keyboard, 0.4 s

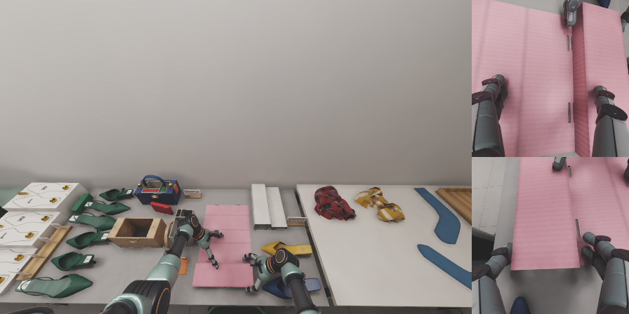R 52 893 166, -62 79 -2, 1 3 100, 98, tips 0 -60 145, 12 56 147, -12 56 147. L -89 887 262, 52 84 -18, -4 -18 -98, 126, tips 0 75 146, 12 -74 147, -12 -73 147. Base. Head 0 43. Camera 925, 0 68 73, 100 0 0

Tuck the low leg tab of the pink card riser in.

R> f1 x17 thumb 0 -3 0 index 0 -4 0 middle 0 -4 0 L> d2 r4 w3 i5 q1
